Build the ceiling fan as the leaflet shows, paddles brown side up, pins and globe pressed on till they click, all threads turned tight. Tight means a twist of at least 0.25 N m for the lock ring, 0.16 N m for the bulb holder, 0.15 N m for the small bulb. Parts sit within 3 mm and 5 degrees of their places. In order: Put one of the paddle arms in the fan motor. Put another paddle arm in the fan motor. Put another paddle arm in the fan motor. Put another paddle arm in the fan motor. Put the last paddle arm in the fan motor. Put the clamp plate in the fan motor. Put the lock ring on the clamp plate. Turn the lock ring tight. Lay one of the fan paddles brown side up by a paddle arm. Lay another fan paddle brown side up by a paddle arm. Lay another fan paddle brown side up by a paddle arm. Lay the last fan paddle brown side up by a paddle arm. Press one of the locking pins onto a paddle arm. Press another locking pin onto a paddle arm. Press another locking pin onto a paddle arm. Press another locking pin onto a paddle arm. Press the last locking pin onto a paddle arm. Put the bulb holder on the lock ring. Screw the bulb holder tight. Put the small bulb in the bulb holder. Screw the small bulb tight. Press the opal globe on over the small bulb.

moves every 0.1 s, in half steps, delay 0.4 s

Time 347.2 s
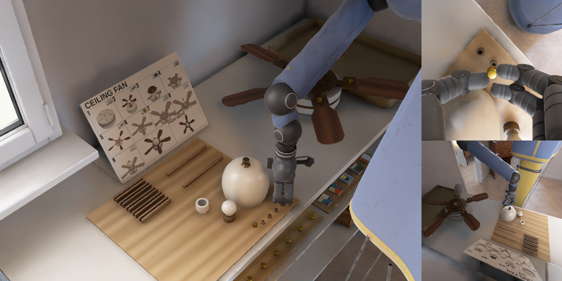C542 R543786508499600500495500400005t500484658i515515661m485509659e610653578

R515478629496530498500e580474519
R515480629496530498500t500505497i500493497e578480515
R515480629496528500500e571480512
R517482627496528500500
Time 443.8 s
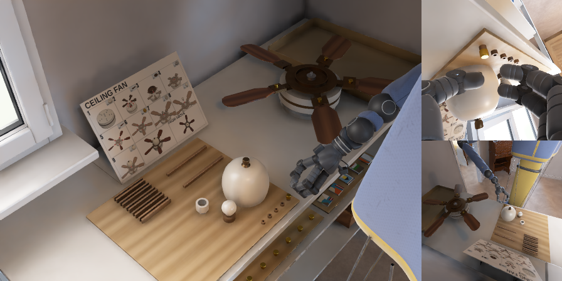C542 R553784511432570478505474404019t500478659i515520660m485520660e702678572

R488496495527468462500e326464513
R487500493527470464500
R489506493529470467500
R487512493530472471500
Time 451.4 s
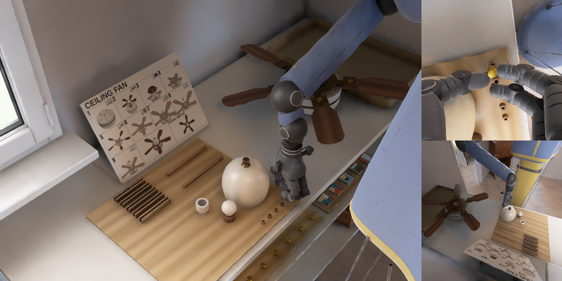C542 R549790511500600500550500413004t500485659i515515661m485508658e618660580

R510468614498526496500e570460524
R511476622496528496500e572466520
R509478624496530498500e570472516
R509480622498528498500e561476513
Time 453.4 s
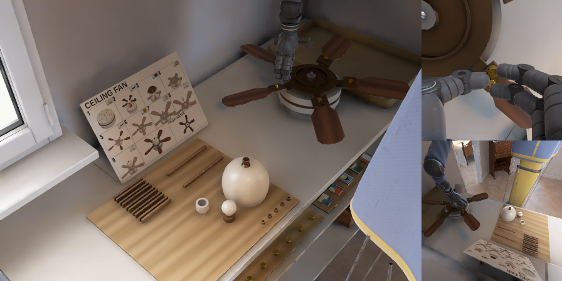C542 R559760629497599484459485410004t500485659i515515661m485508658e650635590

R505490576502518500500e385516474
R506498564502516500500e374544463
R503516552502514500500e378572455
R495534533502510500500e403590452
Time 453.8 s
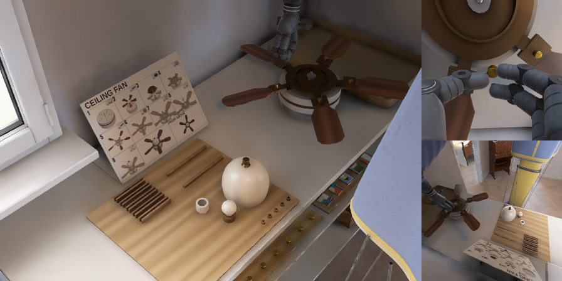C542 R561757655493598481441481422004t500485659i515515661m485508658e634634589

R491542511e445574467
R493536495e487538487
R499522488e498520496
Re500514496
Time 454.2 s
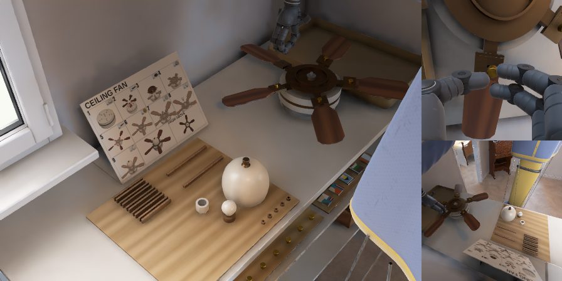C542 R562759670490598481432479429004t500485659i515515661m485508658e612640582

hold
hold
Ri500492496
R503498492
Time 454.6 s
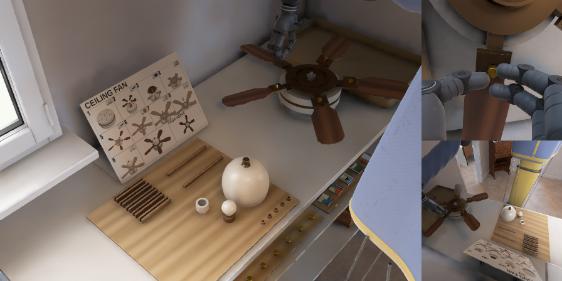C542 R560766671490598482432480430004t500485659i515515661m485508658e606648578

R503500490
R505506488502502502500
R505506488
R505502490
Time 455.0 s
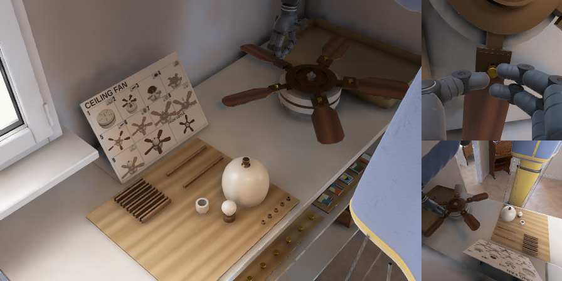C542 R560766671490598482432480430004t500485659i515515661m485508658e607647579

hold
hold
hold
hold
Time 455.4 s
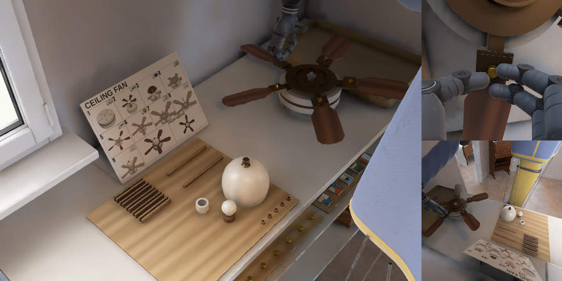C542 R560768670489598483431480430004t500485659i515515661m485508658e608647579

hold
R505494490
R507494485
hold
hold
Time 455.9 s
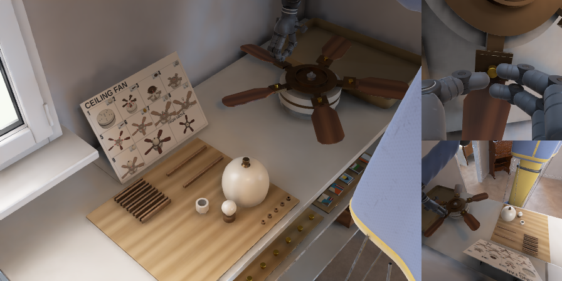C542 R560768670489598483431480430004t500485659i515515661m485508658e608647579

hold
R501496494
R500496496
hold
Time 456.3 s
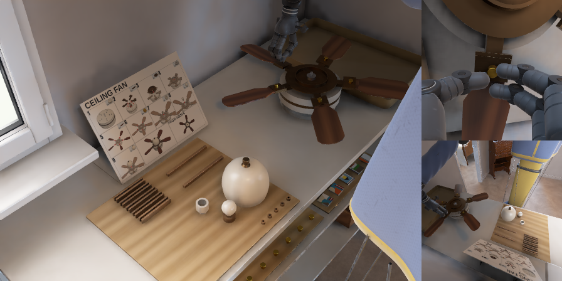C542 R561768669489598483431480430004t500485659i515515661m485508658e610646580

R499494492
hold
hold
R503498492
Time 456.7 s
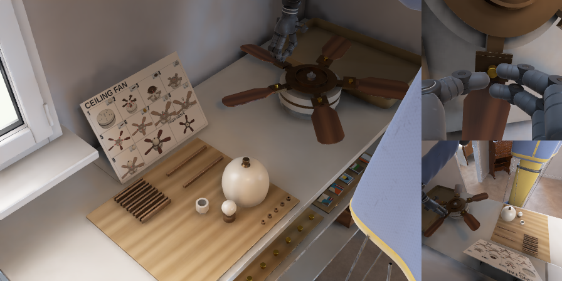C542 R560768670489598483431480430004t500485659i515515661m485508658e609647580

R501502492
R501504490
R501502490
hold
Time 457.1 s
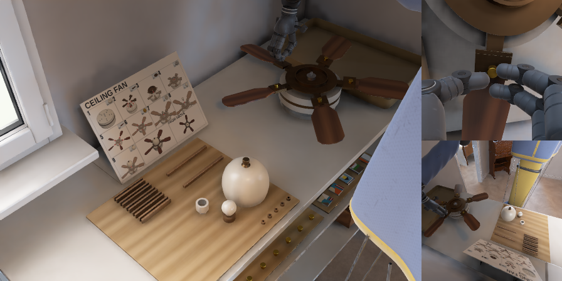C542 R560768670489598483431480430004t500485659i515515661m485508658e608647579

hold
R503502488t500505497i500491495m500498499
R505504488t500509495i500488493m500496498
R505504488t500511494i500486493m500494497
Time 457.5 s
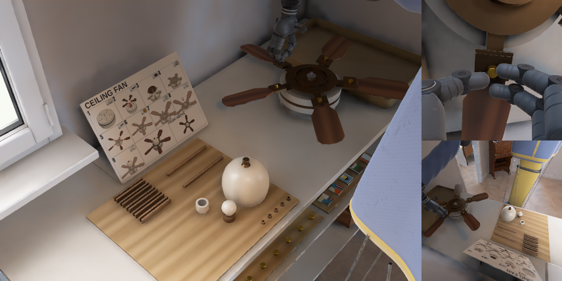C542 R560769670489598483431480430004t500485659i515515661m485508658e607648579

R505504488
Rt500512494i500486493
hold
hold
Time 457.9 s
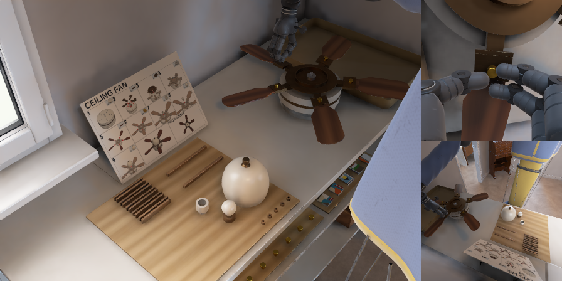C542 R560769670489598483431480430003t500485659i515515660m485506657e608648579

R503506488t500517489i500480489m500495497
Rt500523483i500475484m500490493
R503508486t500524483
Rt500524483i500473483m500491494
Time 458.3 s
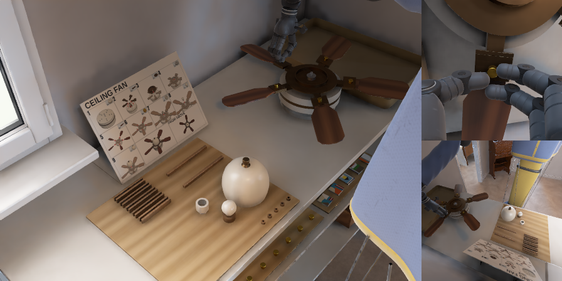C542 R560769670489598483431480430001t500486659i515516661m485502655e608648579

R503508488t500524484i500472483
hold
R503510486
hold
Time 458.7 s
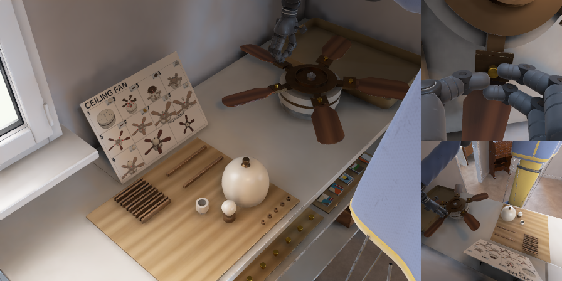C542 R560769670489598483431480430000t500487658i515517661m485499654e608649579

hold
Rt500522485i500471481
R503512488
R503514488
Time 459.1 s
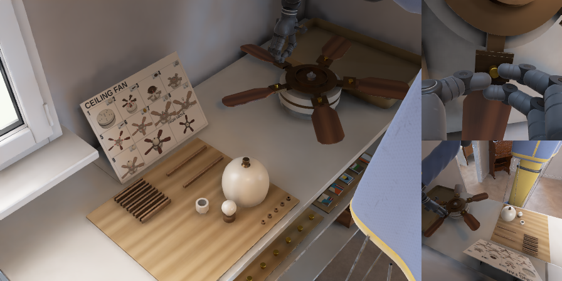C542 R560769670489598483431481430000t500488658i515517662m485499654e608649579

R503516488
hold
Rt500524482i500472484m500491494
hold
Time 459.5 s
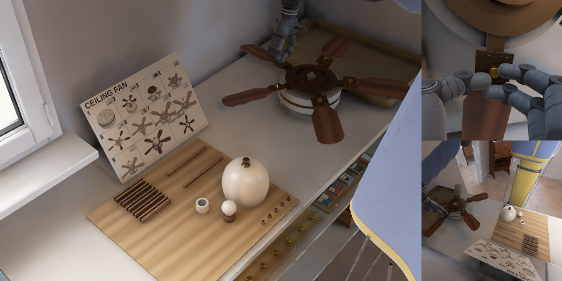C542 R560769670489598483431480430000t500488658i515518662m485499654e607649579

hold
R503514490498502502500
R503516490494502505500
R505516490495500507500
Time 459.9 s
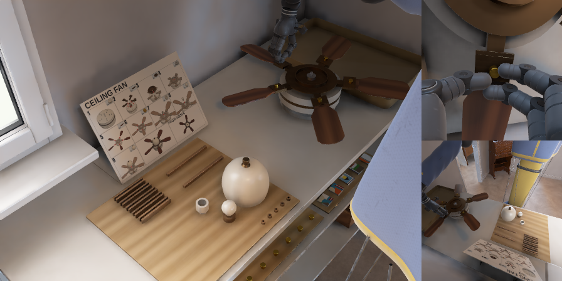C542 R560769670489598483431480430000t500488658i515518662m485499654e607650578

R503518490497500506500
R503516490498500504500
R503516488t500521485
hold
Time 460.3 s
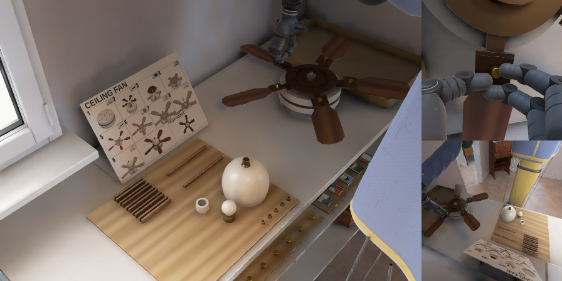C542 R560770670487597481431478431000t500490657i515519662m485498654e606652578

hold
R501516490498500504500
R503516488495500507500e512526497
R503516488e510520499
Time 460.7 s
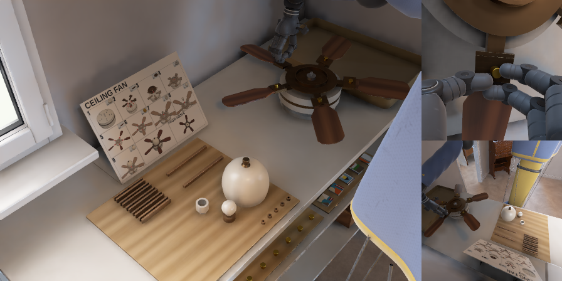C542 R560770670485596479432474431000t500490656i515520662m485498654e607653578

Re504520496
R501514488500500502500
R501514486498500502500e506522495
Re506518497
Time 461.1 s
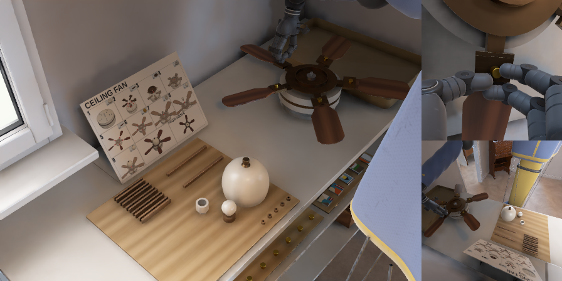C542 R560770670483596477432472432000t500490656i515520662m485498654e609654578

hold
hold
Re493532489
Re491540485
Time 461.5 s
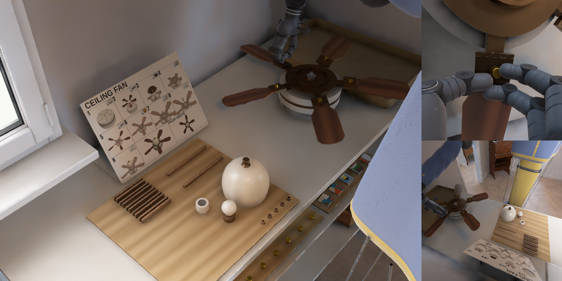C542 R560770670481595476433469432000t500490656i515520662m485498654e610653579

R501514486500500502500e486546483
Re486544483
R501514484
R499514484500500500500
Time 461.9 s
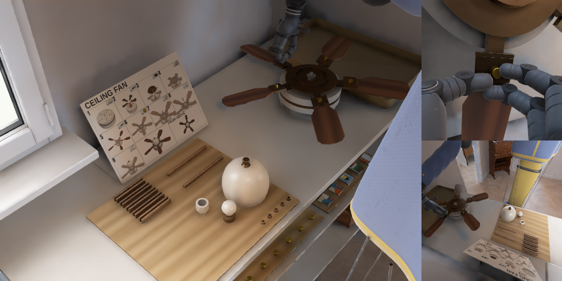C542 R560770670481595475433469433000t500490656i515520662m485498654e610653579

hold
hold
R501512486508502495500e504494504
R499510486515502491500e509472511
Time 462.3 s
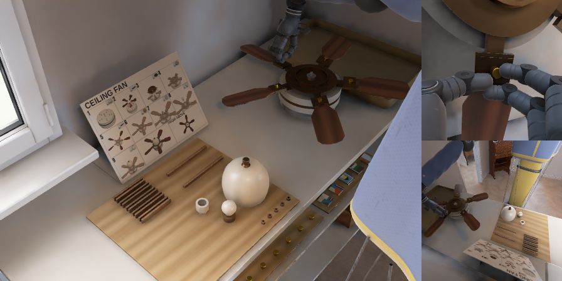C542 R560770670480595475433468433000t500490656i515520662m485498654e608657577

R499508486517500486500e513470511
R501506484517500486500e517480511
R501506486511500491500e508496503
Re493512495
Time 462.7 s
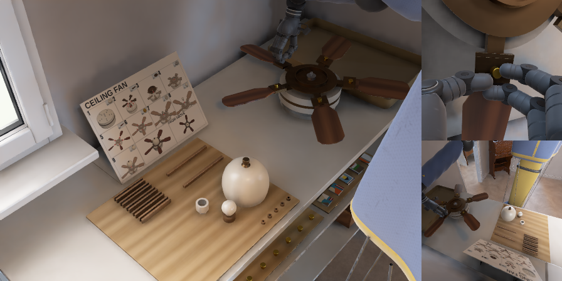C542 R560770670481595477433470432000t500490656i515520662m485498654e608654578

hold
hold
hold
R503508488500500500500
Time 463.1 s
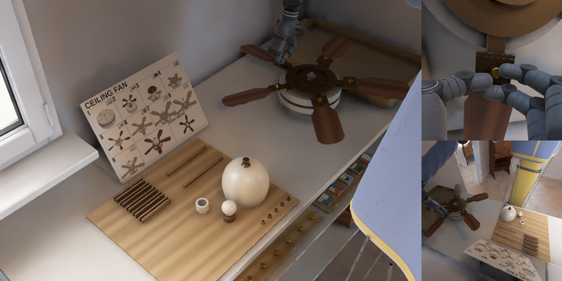C542 R560770670489599487431483430000t500490657i515519662m485498654e614646582

R503508490496500500500
hold
R501508490496500500500
R503510492496500500500
R503508492496500500500
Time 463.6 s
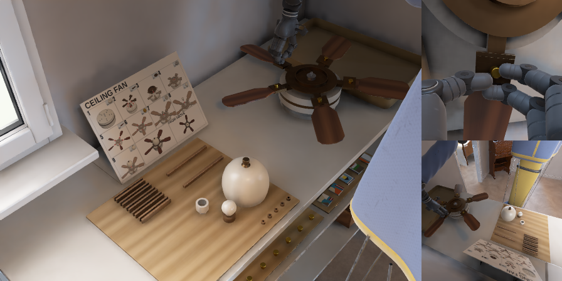C542 R560770670489598487431483430000t500490657i515519662m485498654e614646582

hold
hold
R503508490
hold
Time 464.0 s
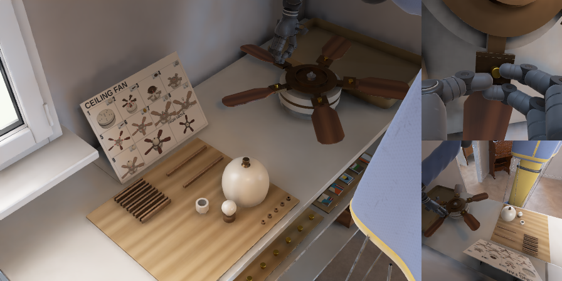C542 R560770670488598483431479431000t500490657i515519662m485498654e607651578

Rt500521485i500471484m500493495
R503506490t500518488i500474486m500495497
R503504490t500516490i500475488m500497498
R503502490t500514491i500477489m500498499
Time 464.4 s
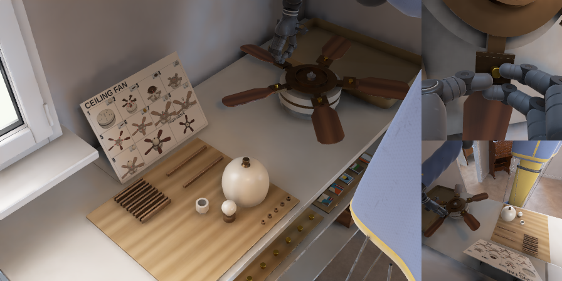C542 R560770670488598482431478431000t500490657i515519662m485498654e606652578

Rt500513492m500499499
R503502490i500479490m500499499
Rt500512492m500499499
Rm500499499
Rt500512493i500480491
Rt500510494i500481492m500501500
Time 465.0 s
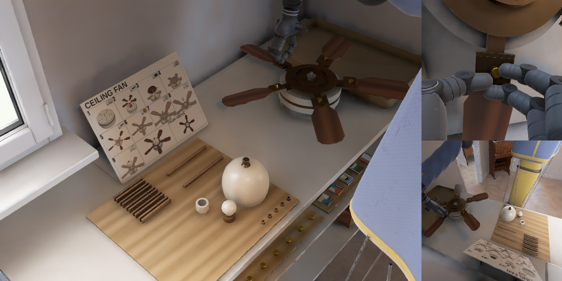C542 R560770670488598482431478431000t500489657i515519663m485499655e607652578

R503500490t500508495i500483493m500502501
R503498490t500507496i500484494m500502502
Rt500506496i500486494m500503502
R505496490t500506496
Rt500505497i500487495m500503502
Ri500488495
Rm500502501
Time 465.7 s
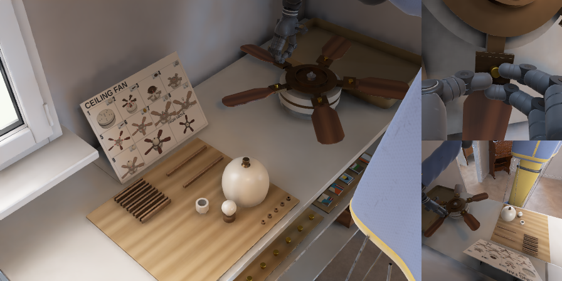C542 R560770670488598482431478431000t500489658i515518663m485501656e607651578

Ri500489495
Rt500506496i500488495
R505498492t500509494i500486494m500498499
R505500493i500486493m500497498
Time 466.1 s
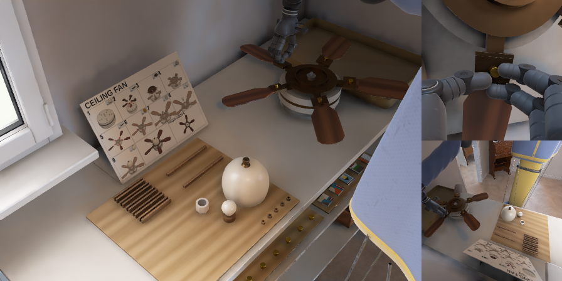C542 R560769670488598482431478431000t500488659i515518663m485503657e607650578

Rt500510493
R505500493
R506500495
R506500495
R506500495
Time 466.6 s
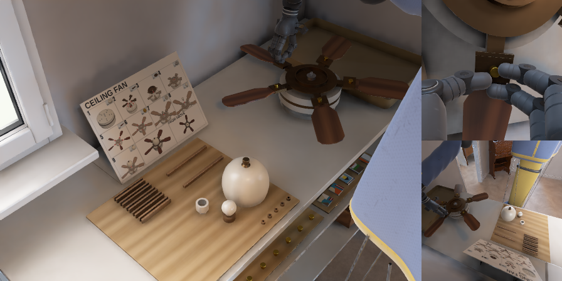C542 R560769670488598482431478431000t500488659i515518663m485503657e607651578

hold
hold
R503498492t500507495i500486494m500499500
R503496488i500486495m500501501
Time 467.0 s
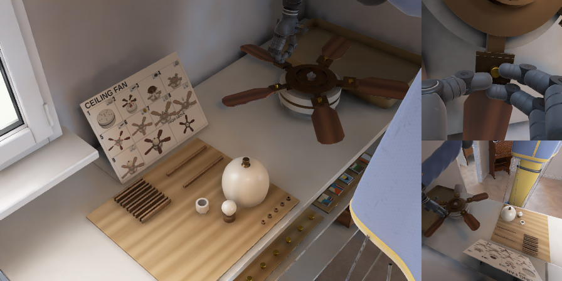C542 R560770670488597481431478431000t500489658i515519663m485503657e607652578

R503496488t500506496i500487496
Rt500504497i500491497
Rt500502499i500497499
Rt500499500i500501500
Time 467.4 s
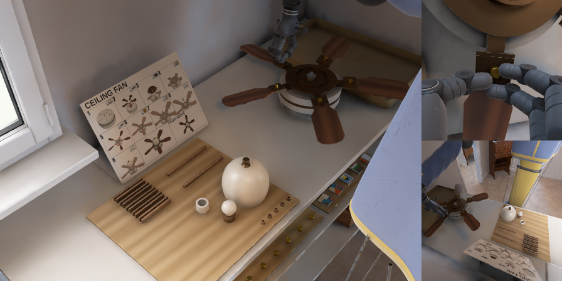C542 R560770670488598482431478431000t500489658i515519663m485503657e607652578

Rt500498500i500503500m500502500
Rt500497500i500504500m500503500
Rt500496500i500505500m500505500
Rt500492499i500507498m500513501
Rt500493500i500502498m500513502
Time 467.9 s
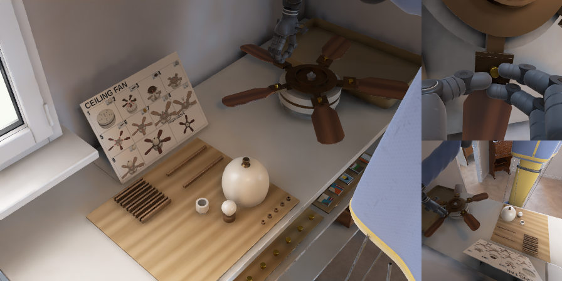C542 R560769670488598482431478431000t500488659i515518663m485503658e607650578

Ri500497498
Rm500505502
R503494490m500503501
hold
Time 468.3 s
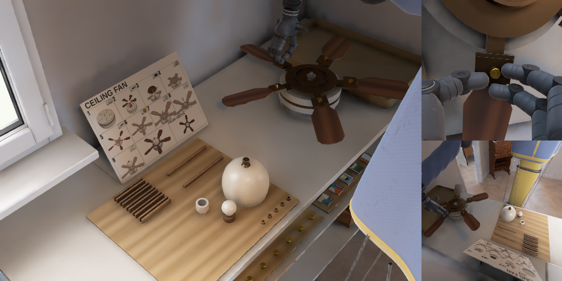C542 R561770670488598482431478431010t500483659i515523662m485509658e607651578

hold
hold
R503490492
R503484492e491512493
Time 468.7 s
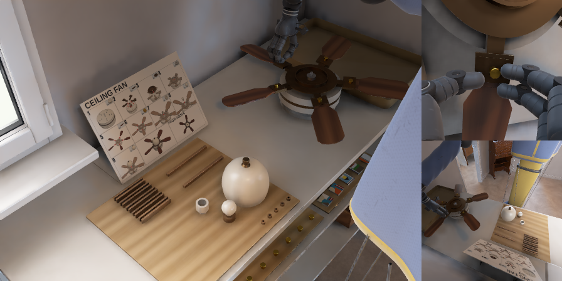C542 R560770670488598482431479431019t500478659i515521661m485519660e608650578

R503482490
R501484484
R498486480
R494488474
R493492470
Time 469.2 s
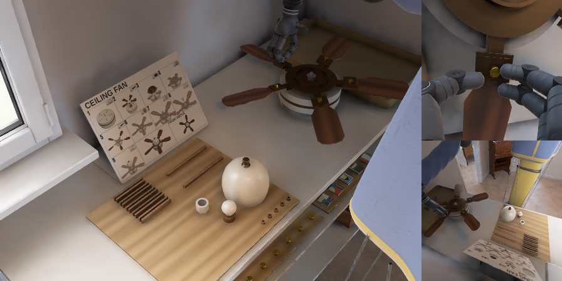C542 R561768670488598482431479431020t500478659i515521661m485520660e608650579

R496492474
R500496480
hold
R503498490
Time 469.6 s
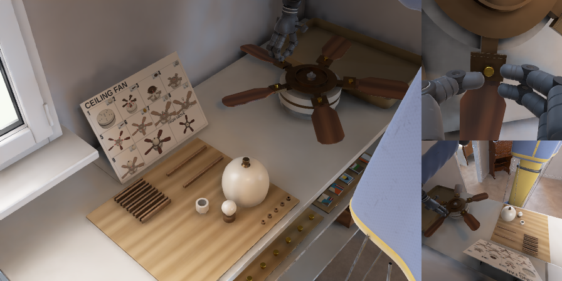C542 R559766667488598482431479431020t500478659i515521661m485520660e610646580

hold
hold
hold
R505500490
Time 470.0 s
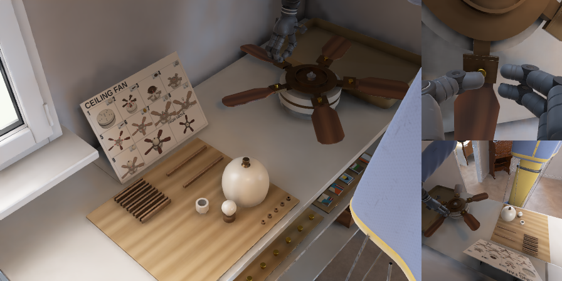C542 R559766665488598482431479431020t500478659i515521661m485520660e614644582

R505502490
R503504492
R501506492
R501506490
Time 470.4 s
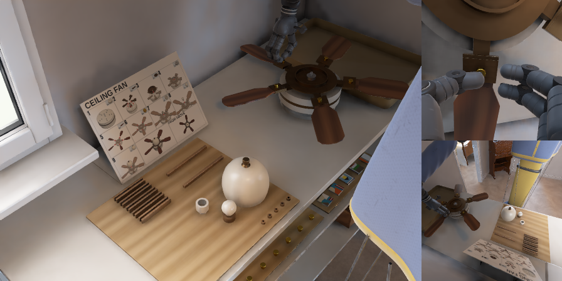C542 R558766665488598482431479431020t500478659i515521661m485520660e613644582

R501508488
R499510488
R499512488
Rt500499503
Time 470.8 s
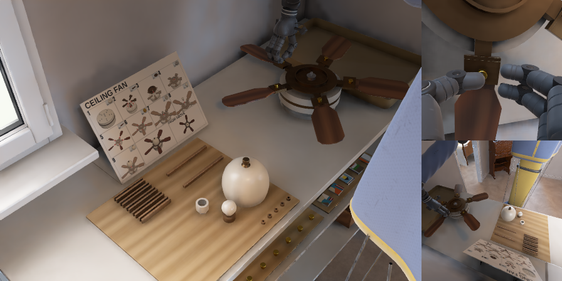C542 R559767666488598482431479431019t500479657i515521661m485520660e612645581

hold
Rt500498504
Rt500498504
hold
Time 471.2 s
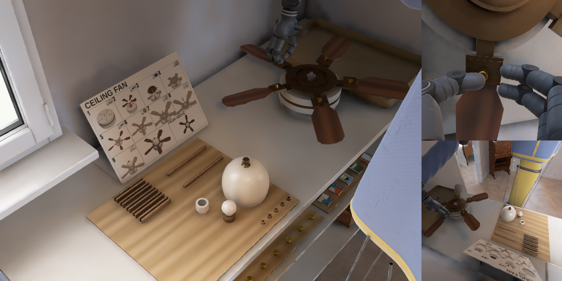C542 R559768666488598482431479431019t500479656i515521661m485520660e611647580

Rt500498505
R498508482
Rt500497505
R498508480
hold
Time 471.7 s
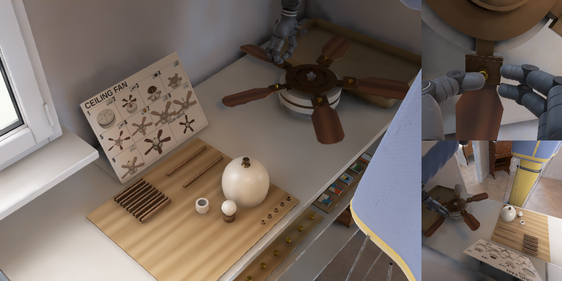C542 R559768666488598483431479431019t500479657i515521661m485520660e611647580

R498510482
hold
Rt500497504
hold
